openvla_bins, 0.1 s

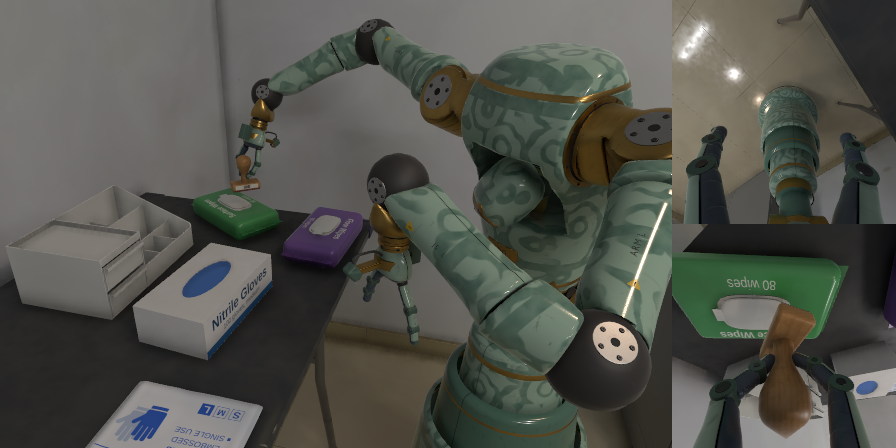R -196 -110 1124, -29 95 11, 75 30 -59, 10, tips 0 -11 96, 0 10 97. L 65 112 641, -1 90 44, -50 -38 78, 83, tips 0 50 96, 0 -49 97. Camera 519, 1 -90 -44

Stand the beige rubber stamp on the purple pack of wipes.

144 131 120 128 125 127 0 128 128 128 128 128 128 128 128 128 128 128 128 255 128 128 128 128 128 128
